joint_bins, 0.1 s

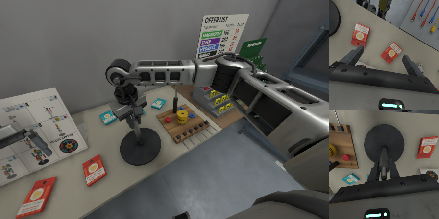R joints 89 12 -89 90 -92 91 -133, 427 14 167, 1 0 -100, -51 86 -1, 24. L joints 91 72 -96 98 -70 99 -124, 353 346 162, -36 -21 -91, -50 87 0, 110. Torso joints 444. Base. Head -16 43. Camera 120 -23 503, 71 -20 -68, -27 -96 0

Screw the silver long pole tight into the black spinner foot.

128 128 128 128 128 128 155 1 128 128 128 128 128 128 128 255 128 128 128 128 128 128
